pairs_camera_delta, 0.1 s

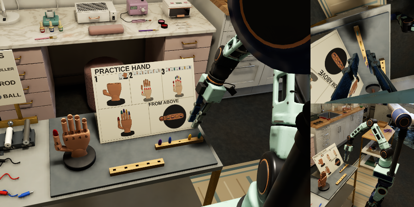R 150 65 1154, -33 79 52, 28 61 -74, 24. Base. Camera 901, 5 -78 -63

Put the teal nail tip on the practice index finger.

position x=+30 y=+11 z=+19 rotation rx=+0.2 ry=+0.3 rz=-0.2 | base forward=+0 left=+0 turn_left=+0.0
